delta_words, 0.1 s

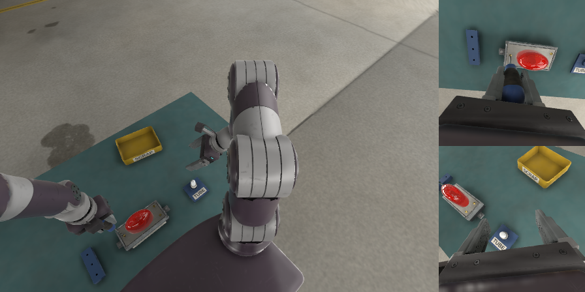R -101 675 429, -73 68 4, 5 -1 100, 85. L -339 657 181, -1 100 5, 79 -2 62, 30. Base. Camera 854, 0 82 58, 100 0 0

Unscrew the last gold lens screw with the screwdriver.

R right 0 L down 2 tipaway 0 close 9 B500500500
